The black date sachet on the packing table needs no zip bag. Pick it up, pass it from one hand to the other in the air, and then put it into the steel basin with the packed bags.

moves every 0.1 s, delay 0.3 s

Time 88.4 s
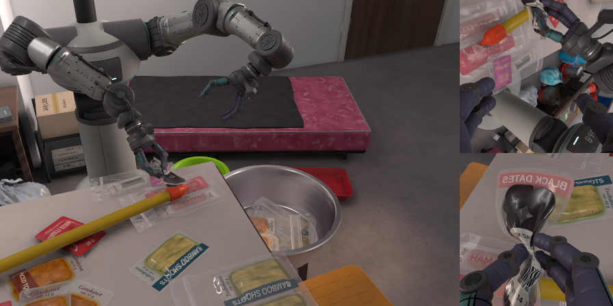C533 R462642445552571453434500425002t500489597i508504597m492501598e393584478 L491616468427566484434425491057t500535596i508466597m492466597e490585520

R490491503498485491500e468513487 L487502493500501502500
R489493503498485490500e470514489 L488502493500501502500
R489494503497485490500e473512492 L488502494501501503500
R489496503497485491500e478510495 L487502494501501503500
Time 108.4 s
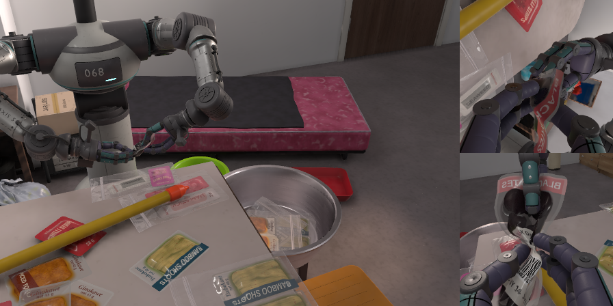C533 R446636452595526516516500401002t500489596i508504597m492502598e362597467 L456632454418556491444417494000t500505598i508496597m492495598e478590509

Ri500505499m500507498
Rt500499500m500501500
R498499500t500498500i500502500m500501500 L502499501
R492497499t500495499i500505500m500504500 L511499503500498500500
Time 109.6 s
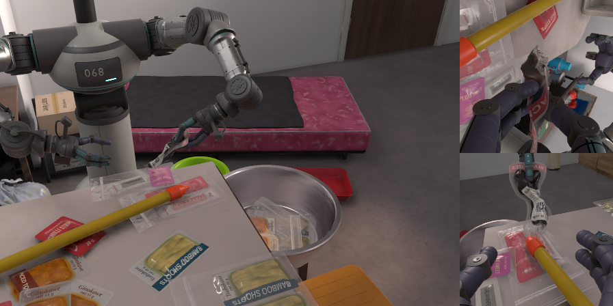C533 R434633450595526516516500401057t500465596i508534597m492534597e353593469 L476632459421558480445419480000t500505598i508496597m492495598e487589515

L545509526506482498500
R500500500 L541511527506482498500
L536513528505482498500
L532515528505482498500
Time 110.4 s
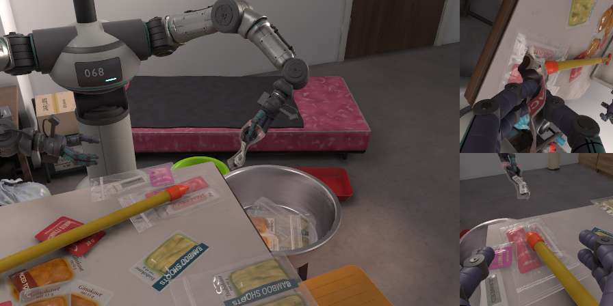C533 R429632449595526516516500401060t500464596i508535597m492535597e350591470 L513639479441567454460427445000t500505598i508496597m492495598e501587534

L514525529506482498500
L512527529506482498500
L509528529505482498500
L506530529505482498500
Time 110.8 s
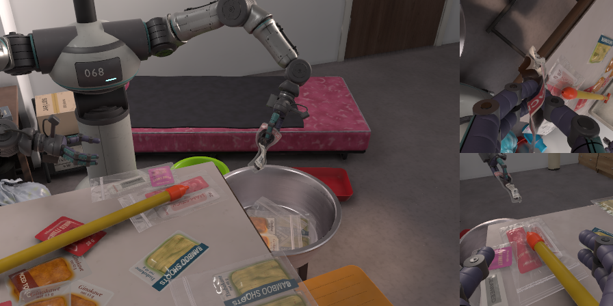C533 R429632449595526516516500401060t500464596i508535597m492535597e350591470 L524650493460573445477434428000t500505598i508496597m492495598e504586543

L504532528506482498500
L502534528506481498500
L500535527505481497500
L499537526505482497500
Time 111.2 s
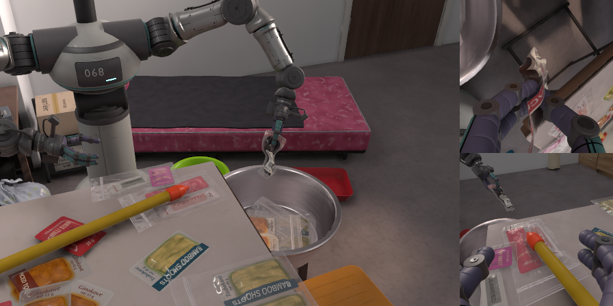C533 R429632449595526516516500401060t500464596i508535597m492535597e350591470 L529663505478579442497440420000t500505598i508496598m492495598e507588550

L498539526506482498500
L496541525506482498500
L495542523505482498500
L495539519504484498500
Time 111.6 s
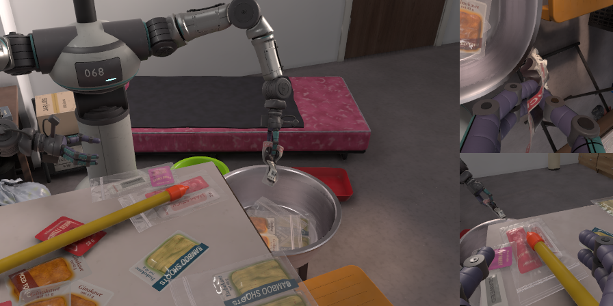C533 R429632449595526516516500401060t500464596i508535597m492535597e350591470 L529678517497584445518447417000t500505598i508496598m492495598e510594559

L496535517504485497500
L496537518505485498500e479557540
L494544518505484499500e470565532
L493550518505484499500
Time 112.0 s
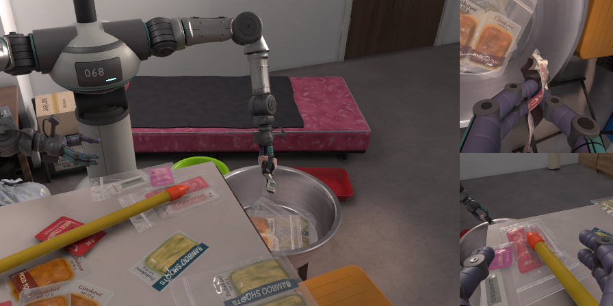C533 R429632449595526516516500401060t500464596i508535597m492535597e350591470 L528696527512587453538452421000t500505598i508496598m492495598e510611572

L492552517504487499500
L492549515502492499500
L494542511501497499500
L496534508
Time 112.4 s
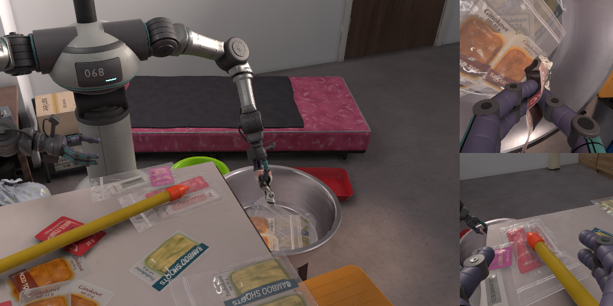C533 R429631449595526516516500401060t500464596i508535597m492535597e350591470 L526712534523590462553456427000t500505598i508496597m492495598e499636585

L497527506
L498520505
L499514503e496509489
L500508502e495507493
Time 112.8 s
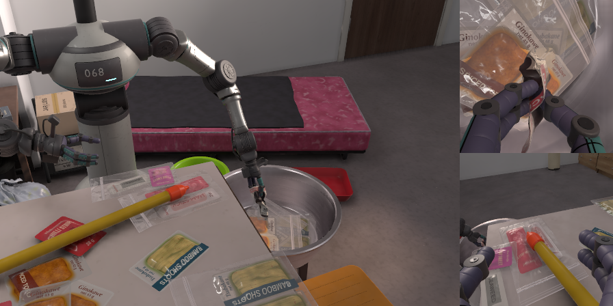C533 R429632449595526516516500401060t500464596i508535597m492535597e350591470 L523734540528591468559458432000t500505598i508496597m492495598e491650581

L500504501e497504497
Le499501500
hold
hold
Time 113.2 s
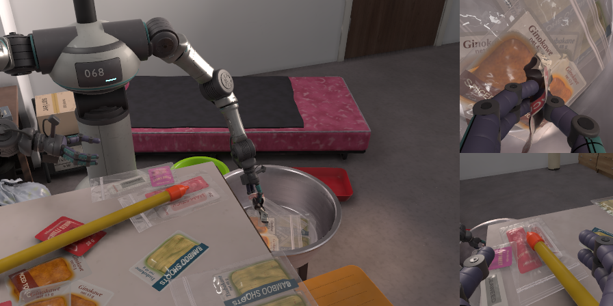C533 R429632449595526516516500401060t500464596i508535597m492535597e350591470 L523740541528591468559457432000t500505598i508496597m492495598e489655576

hold
hold
hold
hold
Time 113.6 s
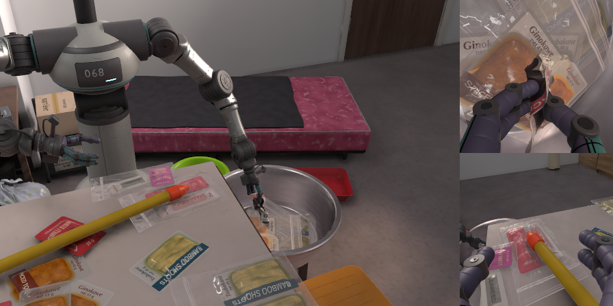C533 R429632449595526516516500401060t500464596i508535597m492535597e350591470 L523741541528590468559457432000t500505598i508496597m492495598e489655576

hold
hold
hold
hold
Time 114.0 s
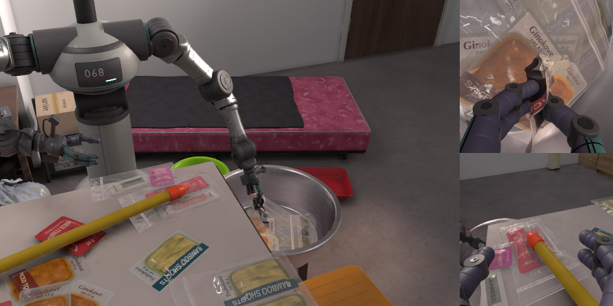C533 R429632449595526516516500401060t500464596i508535597m492535597e350591470 L523741542528591468559457432000t500505598i508496597m492495598e489655576

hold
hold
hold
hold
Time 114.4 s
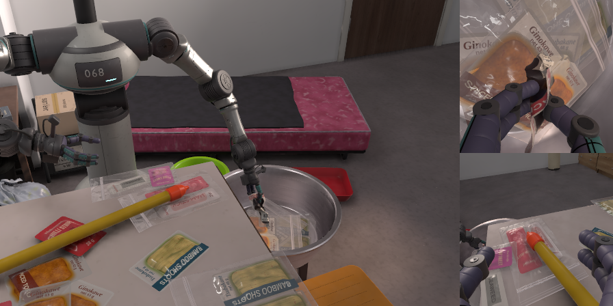C533 R429632449595526516516500401060t500464596i508535597m492535597e350591470 L523741542528591468559457432000t500505598i508496597m492495598e489655576

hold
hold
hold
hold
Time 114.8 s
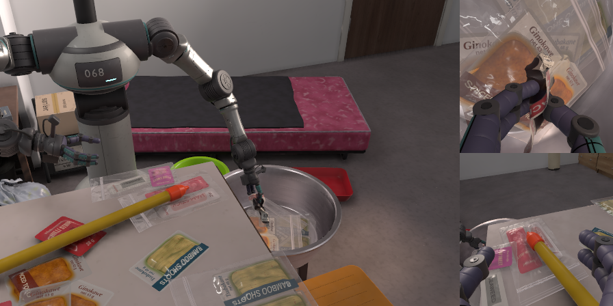C533 R429632449595526516516500401060t500464596i508535597m492535597e350591470 L523741542528591468559457432000t500505598i508496597m492495598e489655576

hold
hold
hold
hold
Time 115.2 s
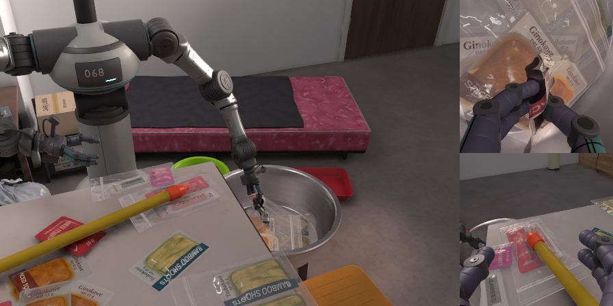C533 R429632449595526516516500401060t500464596i508535597m492535597e350591470 L523741542528591468559457432000t500505598i508496597m492495598e489655576

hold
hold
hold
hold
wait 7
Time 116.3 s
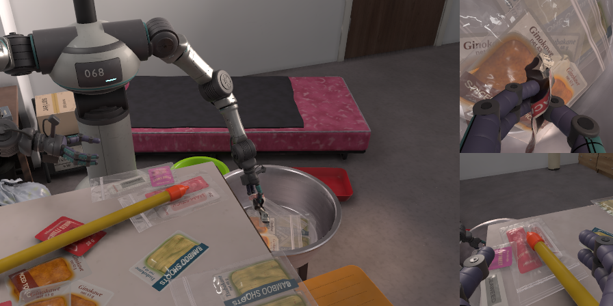C533 R429632449595526516516500401060t500464596i508535597m492535597e350591470 L523741542528591468559457432000t500505598i508496597m492495598e489655576

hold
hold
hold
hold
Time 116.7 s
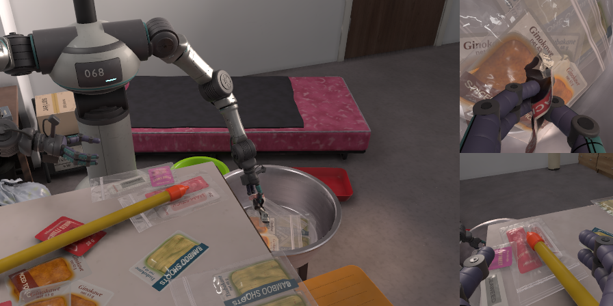C533 R429632449595526516516500401060t500464596i508535597m492535597e350591470 L523741542528591468559457432000t500505598i508497597m492495598e489655576

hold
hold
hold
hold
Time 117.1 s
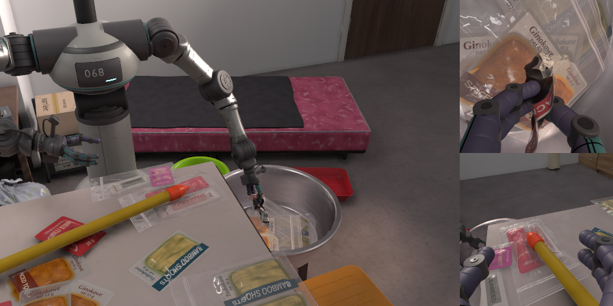C533 R429632449595526516516500401060t500464596i508535597m492535597e350591470 L523741542528591468559457432000t500505598i508497596m492495598e489655576

Li500510496
hold
hold
hold
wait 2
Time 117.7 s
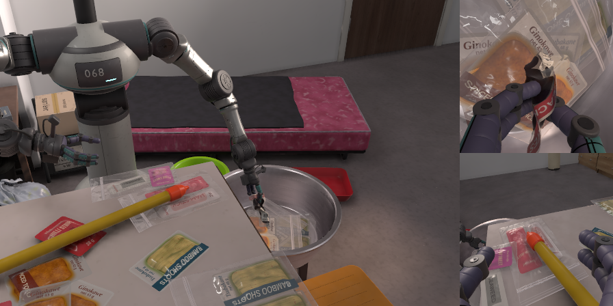C533 R429632449595526516516500401060t500464596i508535597m492535597e350591470 L523741542528591468559457432000t500505598i508497596m492495598e489655576

hold
hold
hold
hold
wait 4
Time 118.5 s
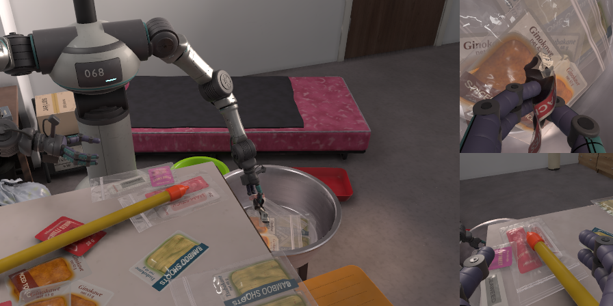C533 R429632449595526516516500401060t500464596i508535597m492535597e350591470 L523741542528591468559457432000t500506598i508497596m492495598e489655576

hold
hold
hold
hold
hold
